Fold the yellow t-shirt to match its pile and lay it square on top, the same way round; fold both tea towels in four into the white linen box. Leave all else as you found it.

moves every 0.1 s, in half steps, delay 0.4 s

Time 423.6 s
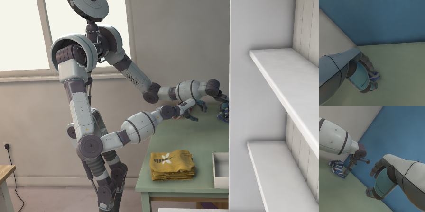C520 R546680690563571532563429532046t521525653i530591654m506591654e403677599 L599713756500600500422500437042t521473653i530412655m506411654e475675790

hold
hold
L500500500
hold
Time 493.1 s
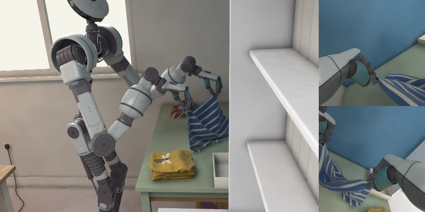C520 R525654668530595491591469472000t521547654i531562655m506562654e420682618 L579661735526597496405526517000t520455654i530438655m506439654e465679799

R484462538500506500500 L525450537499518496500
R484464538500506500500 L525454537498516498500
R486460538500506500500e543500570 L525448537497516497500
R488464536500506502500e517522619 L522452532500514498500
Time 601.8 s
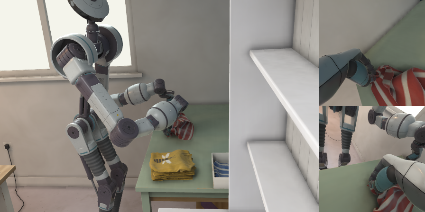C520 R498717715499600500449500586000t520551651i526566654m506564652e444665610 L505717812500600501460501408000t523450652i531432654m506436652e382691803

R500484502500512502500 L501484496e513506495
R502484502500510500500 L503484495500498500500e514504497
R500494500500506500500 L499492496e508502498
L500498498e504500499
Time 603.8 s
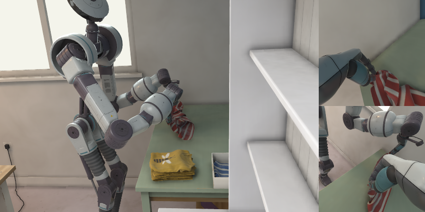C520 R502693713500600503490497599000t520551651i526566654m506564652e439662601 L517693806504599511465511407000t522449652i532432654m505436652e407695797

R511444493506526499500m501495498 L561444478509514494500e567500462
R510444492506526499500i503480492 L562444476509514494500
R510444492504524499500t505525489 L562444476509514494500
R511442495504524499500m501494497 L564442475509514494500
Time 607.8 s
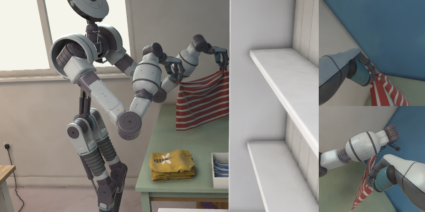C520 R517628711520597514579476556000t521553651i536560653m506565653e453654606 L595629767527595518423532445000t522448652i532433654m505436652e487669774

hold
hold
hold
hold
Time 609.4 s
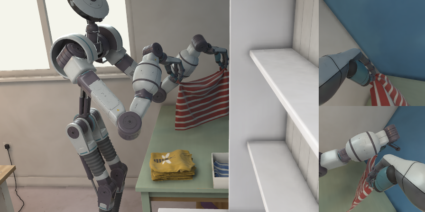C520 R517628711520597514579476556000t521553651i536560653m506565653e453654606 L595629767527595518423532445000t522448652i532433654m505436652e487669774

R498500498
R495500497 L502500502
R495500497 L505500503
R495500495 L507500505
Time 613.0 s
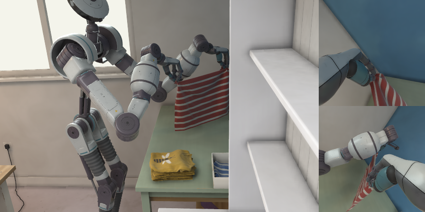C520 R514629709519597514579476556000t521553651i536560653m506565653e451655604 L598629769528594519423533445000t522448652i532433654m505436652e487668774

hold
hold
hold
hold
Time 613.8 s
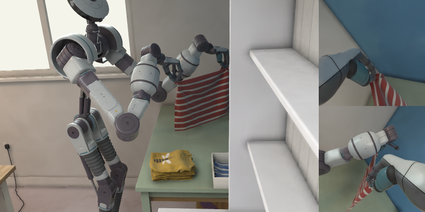C520 R514629709519597514579476556000t521553651i536560653m506565653e451655604 L598629769528594519423533445000t522448652i532433654m505436652e487668774

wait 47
L500502500
R501512496 L503514497
R503526493 L506526492500500502500
R508536488498500500500 L510538488
R511538483 L513538483
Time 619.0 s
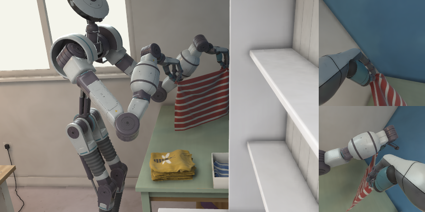C520 R514629709519597514579476556000t520553651i536560653m506565653e451655604 L598629769528594519423533445000t522448652i532433654m505436652e487668774

R514542478498500502500 L516542480498502500500
R515542476 L517540478
R521536473498500502500 L519536473e498502492
R522534468 L522534468500500502500e506494507
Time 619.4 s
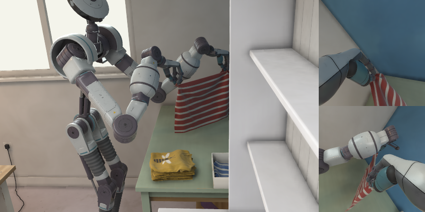C520 R515634707519597513579477556000t520553651i536560653m506565653e446657601 L599635767527595519423533445000t522448652i532433654m505436652e485670773

R523530466498500502500 L525530468498500502500e514488515
R525528466 L525528468e513488505
R525530466498500502500 L523530466498500502500
R525530466 L523528466
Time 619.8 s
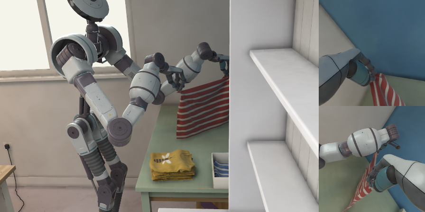C520 R519643702517598512580479556000t520553651i536560653m506565653e440659597 L603643761526595518422532446000t522448652i532433654m505436652e484671772

R523530466 L525528466498500500500e511488495
R524532468498502502500 L524532468497500503500e515486513
R524530470 L524532470e513486505
R524534470498500502500 L524534470497500503500
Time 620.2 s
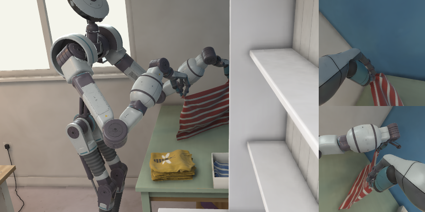C520 R524649695516598511580481557000t520553651i536560653m506565653e436658593 L608649754524596518422530445000t522448652i532433654m505436652e487669770

R522532468 L524532468
R521534467498500500500 L521532467498502502500e511490495
R522536468 L522536468498502502500e517486511
R522534470498500502500 L522532472496500501500e517486502
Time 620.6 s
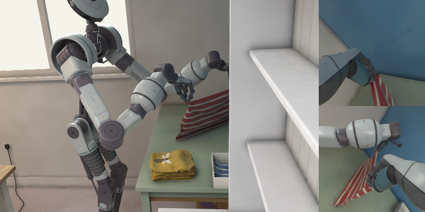C520 R529656688514598510580482557000t520553651i536560653m506565653e432658591 L613656748522596517421527445000t522448652i532433654m505436652e490666770

R522534472 L522534472497500503500e511488487
R522534470498500502500 L522534468497500503500e514486491
R522536468497500503500 L522534468497500503500e518480500
R522536470 L521536473497500503500e516484496
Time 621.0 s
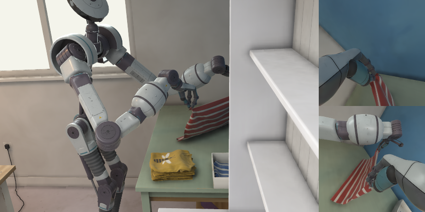C520 R533663681514599510580483557000t520553651i536560653m506565653e429658588 L618663741520597515421525445000t522448652i532433654m505436652e493664769

R522534472498500502500 L521536473497500503500e513486485
R521536473498502502500 L522536470497502503500e515484486
R519534473497502503500 L521532473497502503500e518478498
R516530478 L516528480497500503500e516482496
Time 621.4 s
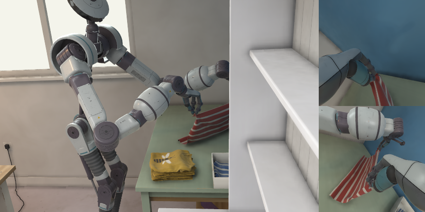C520 R538670675511599508581486557000t520553651i536560653m506565653e428657587 L622671734517598513420522444000t522448652i532433654m505436652e496660767

R513524483 L513522485
R509520486 L510522488
R504510491500500500500 L506510492
hold
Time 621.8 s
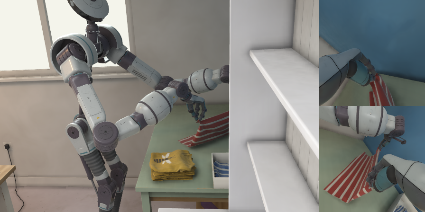C520 R542678669509599507581489557000t520553651i536560653m506565653e427657587 L626678728515598511419519444000t522448652i532433654m505436652e499656765

R500500500
hold
hold
hold
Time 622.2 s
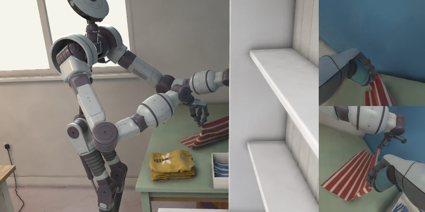C520 R544681667509599507581489557000t520553651i536560653m506565653e427658587 L628681726514598510420518443000t522448652i532433654m505436652e500655763

L500500500500500502500
hold
hold
hold
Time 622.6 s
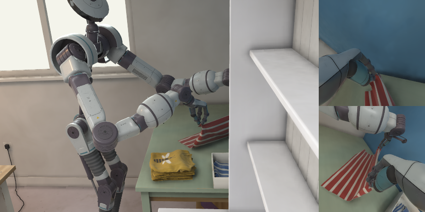C520 R544681667509599506581489557000t520553651i536560653m506565653e427658587 L628681726515598510420518443000t522448652i532433654m505436652e500656763

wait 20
R499512504 L501510504498500500500
R498524511498500500500 L500520508
R496534517 L499532515497500503500
R495532522 L498534517497500505500
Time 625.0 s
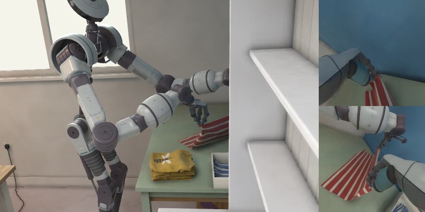C520 R544681667509599506581489557000t520553651i536560653m506565653e427658587 L628681726514599510419517443000t522448652i532433654m505436652e500655763

R487532525498500502500 L491534523
R481530527 L483532524498500502500
R479530527 L479530527497500503500
R478530528498500500500 L481528527497500503500
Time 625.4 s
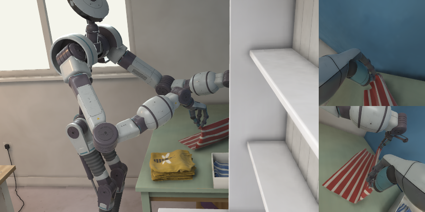C520 R543687670508599505581490557000t520553651i536560653m506565653e426660589 L628687729512599508419514443000t522448652i532433654m505436652e499657764

R479530527498500502500 L481530527497500505500
R480530529 L481530527
R480528529 L483530526499500504500
R478528530498500500500 L483528526
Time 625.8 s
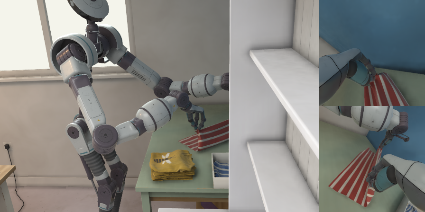C520 R539693675507600504581492557000t520553651i536560653m506565653e424664592 L624693734510599507419512443000t522448652i532433654m505436652e495661769

R480526529 L481526527497500503500
R478528530498500502500 L481528527497500503500
R478528530 L481528527497500505500e485512526
R480528529 L481528527e485510526
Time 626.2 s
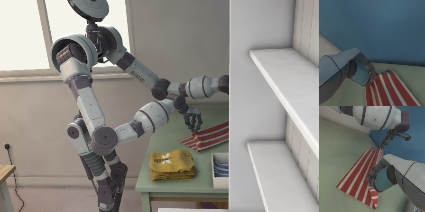C520 R535700681506600504582493557000t520553651i536560653m506565653e422667595 L620699739507600505418509443000t522448652i532433654m505436652e491665773

R478528530498500502500 L482528529498500502500
R478526530 L481528527497500503500
R478526530 L482526529
R480526529 L480526529499500504500
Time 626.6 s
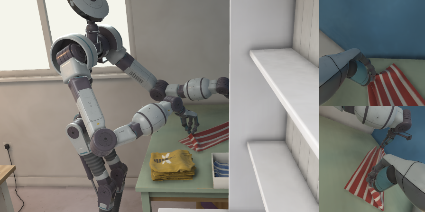C520 R531706688505600503582494557000t520553651i536560653m506565653e420671599 L616705745505600504418506443000t522448652i532433654m505436652e487668778

R480524529498500502500 L481524527499500504500
R483520524 L485520524
R486518520 L486518520498500502500
R489514515 L489514515
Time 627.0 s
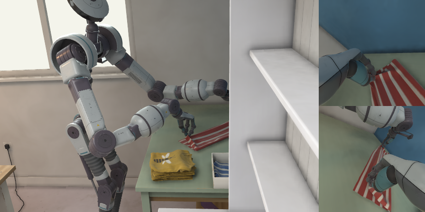C520 R526711694504600502582495557000t520553651i536560653m506565653e418674603 L612711751503600502418503443000t522448652i532433654m505436652e483671783

R494506510 L494506510
hold
R500500500
hold
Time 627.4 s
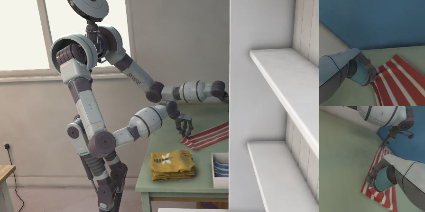C520 R523715698503600502582497558000t520553651i536560653m506565653e417677606 L609715755501600501418501443000t522448652i532433654m505436652e480672786

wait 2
R497498503 L497498505
R495496505 L494498512500498498500
R494498508 L493500514
R495500505 L494502510500500500500
R498506502498500502500 L498504502
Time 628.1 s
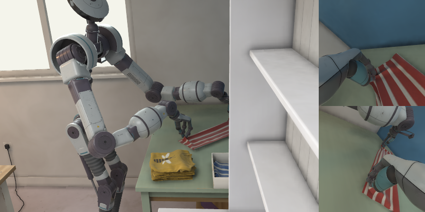C520 R523715699503600502582497558000t520553651i536560653m506565653e417677606 L609715755501600501418501443000t522448652i532433654m505436652e480673787

R504510499 L503510495
R507512496499500504500 L506514488
R506512492 L508512488
R505508493 L506508490498500500500
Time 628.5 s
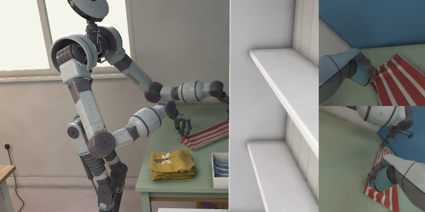C520 R522715700503600502582497558000t520553651i536560653m506565653e417677607 L607715758501600501418502442000t522448652i532433654m505436652e478673788

R501506496 L503506495
L502502500500500500500
R500502500
hold
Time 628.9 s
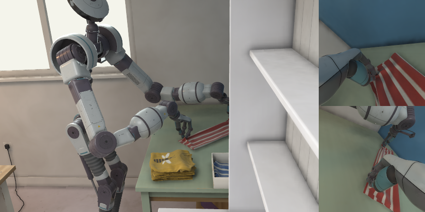C520 R523718699501600501582499558000t520553651i536560653m506565653e418677607 L609718756501600501418501442000t522448652i532433654m505436652e479673786

hold
hold
R500500498498498500500t504523490i493488494m500493497 Lt503477490i497516493m501504498
R499498496t503508496i494499498m500503499 L502498502t502492495i498504497m501495500
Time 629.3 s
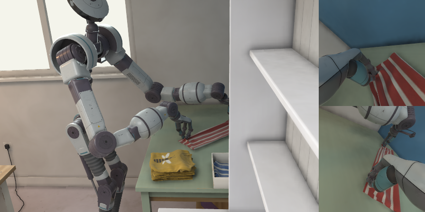C520 R523718699501600501582499558000t520553651i536560653m506565653e418677607 L609718755501600500418501442000t522448652i532433654m505436652e479673786

R497498497t502486501i497516501m500514500 L503498503t501512500i499488500m500485501
Rt504479502i501523501m500515500 L503498503t501522502i500481501m500481502
R498500498t503474503i499523501m500517501 L503500503t501525502i500480501m500483502
R498498498t500485501i499514500 L504498501t500514501i500490501
R497498497i499504500m500505501 L504498501
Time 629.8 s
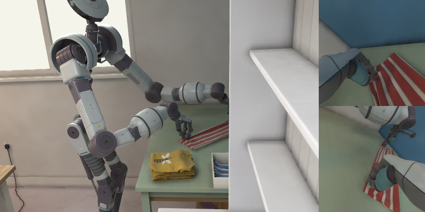C520 R523718698500600500581500558000t518553651i530563654m506569654e418677606 L609718756501600500418501442000t520449651i530432653m506432652e480673786

R495498497t500499500 L502500502
L502500502i500501500
R498498498 L502500502
L502498502
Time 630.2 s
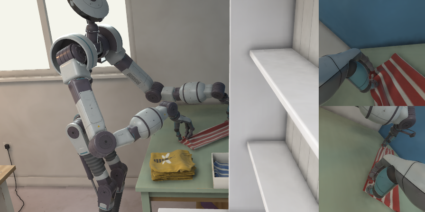C520 R522718698500600500581500558037t522529653i530587654m506587654e418677606 L610718756501600500418501442038t522471653i530412655m506413654e480673786

hold
hold
hold
R498488500 L498488500
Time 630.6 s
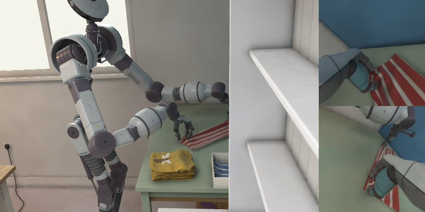C520 R522717697500600500581500558038t522528653i530587655m506587655e417677605 L610717756501600500418501442038t522472653i530413655m506413654e481672786

R498474502502502498500 L498474500
R502462502 L498460498
R502458502 L495456497e508492510
R506458501 L495458495
R511462502 L494464493
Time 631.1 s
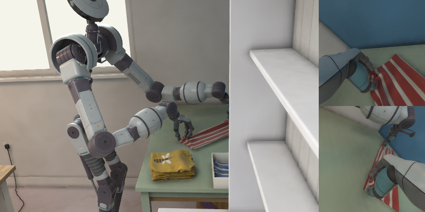C520 R521716697501600500581500558038t522529653i530587655m506587655e417676605 L610716757501600500418501442038t522472653i530413655m506413654e481672786

R513470503 L494472491
R511476502 L494476493502500500500
L497488497
L500496498
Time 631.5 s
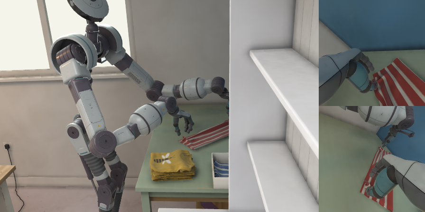C520 R522707698502600501582498558038t522529653i530587655m506587655e420675605 L609707756501600500418501442038t522472653i530413655m506413654e482671788

R500500500
hold
hold
hold
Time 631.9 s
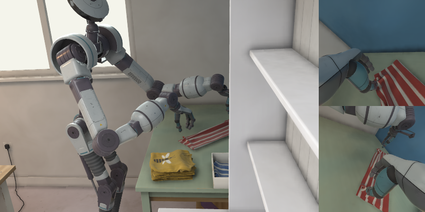C520 R524703698501600501582498558038t522529653i530587655m506587655e422674605 L608703755501600501418502442038t522472653i530413655m506413654e482671788

R513498487502498500500t500497500i500504500m500503500e507488486 L493496497500502500500t500503500i500496500m500497500
R528496471502494500500m500504500 L488494492500504500500
R546494457500492500500 L481494488500506500500m500497500
R555496455500490500500 L474496483500508500500
R565496461500490500500 L467496479498510500500
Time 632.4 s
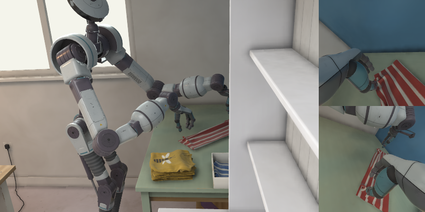C520 R525703697501600501581498558039t522528653i530587655m506587655e423673604 L608703755501600501418502443039t522472653i530412655m506412654e482671788

R571496472500488500500 L464498475498512502500
R576498481500488500500 L459498474500514502500
R578500484500488500500 L453502472500514502500
R578504491500486500500 L447502467498514500500
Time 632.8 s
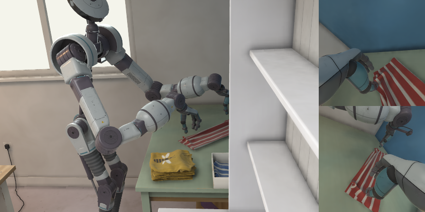C520 R536702689501600501577498563044t521526653i530590655m506591655e429668600 L603702751502600501415502447045t522474653i530409655m506409654e478673789

R578502493498486498500 L445502463498516500500
R575502497498486498500 L444504459498516502500e471514515
R575504504500486500500 L441506456498516502500
R573506516500488500500 L440506454498514502500
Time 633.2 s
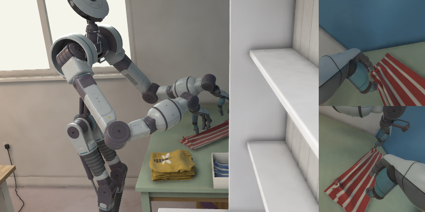C520 R552702685501600502571498571044t521526653i530591655m506591655e441662603 L593702745501600501410502456045t522474653i530409655m506409654e472677792

R570510527500488500500 L442510452500512502500
R566510538500488498500 L446512451500512502500
R561514544500488498500 L451514456498512502500
R549518546500490498500 L463518463498510500500
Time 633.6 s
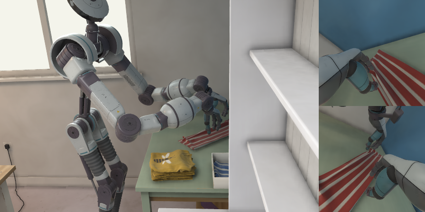C520 R568703686500600501563499577044t521526653i530591655m506591655e454657611 L580703736501600500406501467045t522474653i530409655m506409654e465681794

R537520545500494498500 L475522473500508500500
R525522537498496498500 L485522481
R517518529 L491520488500504502500
R508512517500498498500 L497514495
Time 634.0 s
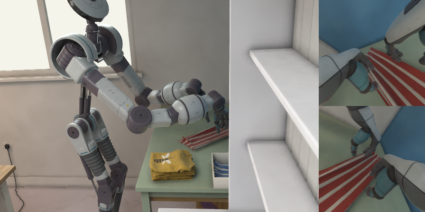C520 R581706694500600502556499583044t521526653i530591655m506591655e466653624 L570706727501600500403501475045t522474653i530409655m506409654e460684793

hold
hold
hold
R500510500 L500508500e499500506
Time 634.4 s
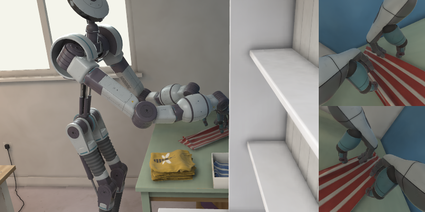C520 R585710701500600501554499584044t521526653i530591655m506591655e470652632 L568710724500600501403500478045t522474653i530409655m506409654e458685792

R498518500 L500516500e497500505
R498526502500502500500 L500524500498498500500e492504502
R499522504 L500524500
R498522502 L498524500500498500500
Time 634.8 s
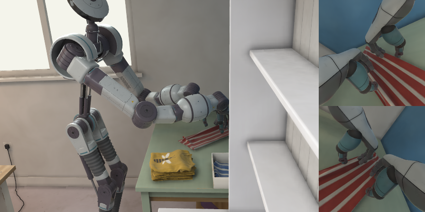C520 R585710701501600501554499584044t521526653i530591655m506591655e470652632 L568710724500600501403500478045t522474653i530409655m506409654e458685793

R498518502 L500518500
R500514500 L500512500
R498514500 L500512502
hold
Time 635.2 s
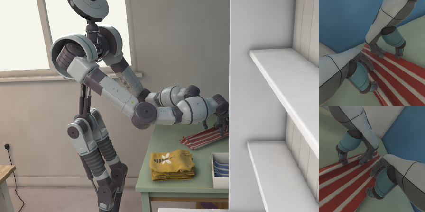C520 R584715701501600501555499584044t521526653i530591655m506591655e469654633 L568715724500600500403500476045t522474653i530409655m506409654e456686793

L500502500
L500500500500500498500
hold
hold
